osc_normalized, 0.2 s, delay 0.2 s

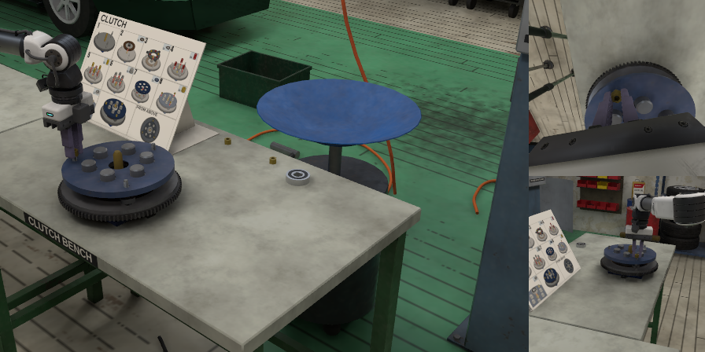R 531 122 117, 0 0 -100, 88 47 0, 16. Base. Camera 63 -1258 820, 51 71 -48, 82 -57 1

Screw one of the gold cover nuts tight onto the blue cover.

[-0.001, 0.000, -0.002, 0.000, 0.000, 0.000, 0.84, 0.000, 0.000, 0.000]
